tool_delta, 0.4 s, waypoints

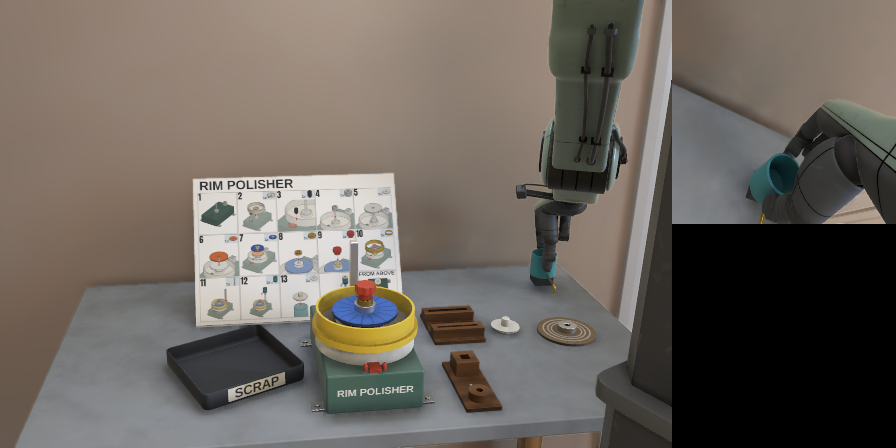R 435 573 1410, 0 100 0, 11 0 99, 26, tips 19 24 149, 20 87 150, 8 53 77, -14 51 69. Base. Camera 643, 0 34 94, 100 -1 0

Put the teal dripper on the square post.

R536474467500500500485t502524494i503476494m500500499r500500498 B500500500
